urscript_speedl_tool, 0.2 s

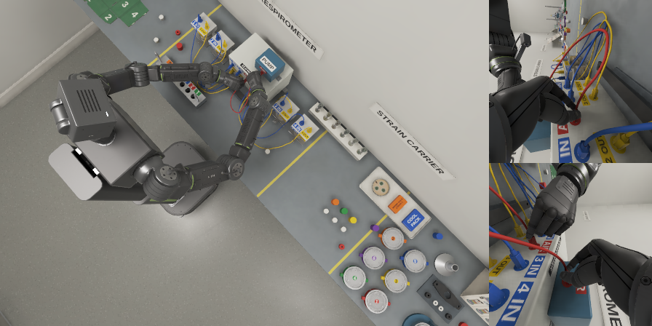R 62 1236 580, 41 66 63, -66 -26 70, 0, tips 17 32 104, 14 47 105, 5 38 52, -8 35 47, -18 35 43. L -11 1310 579, 61 67 42, -67 16 73, 0, tips 14 -29 105, 14 -44 106, 5 -37 53, -9 -36 47, -18 -35 43. Base. Camera 1428, 0 99 14, 100 0 0

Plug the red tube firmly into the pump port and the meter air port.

speedl(in_tool([0.004, -0.002, -0.001, 0.00, 0.00, 0.00]), a=5) # right
rq_move(255) # right
set_thumb([0.000, 0.000, 0.000]) # right
set_index([0.000, 0.000, 0.000]) # right
set_middle([0.000, 0.000, 0.000]) # right
set_ring([0.000, 0.000, 0.000]) # right
set_little([0.000, 0.000, 0.000]) # right
speedl(in_tool([0.000, 0.000, -0.002, 0.00, 0.00, 0.00]), a=5) # left
rq_move(255) # left
set_thumb([-0.001, 0.014, 0.004]) # left
set_index([0.001, -0.011, 0.005]) # left
set_middle([0.000, 0.000, 0.000]) # left
set_ring([0.000, 0.000, 0.000]) # left
set_little([0.000, 0.000, 0.000]) # left
set_base([0.000, 0.000, 0.00])
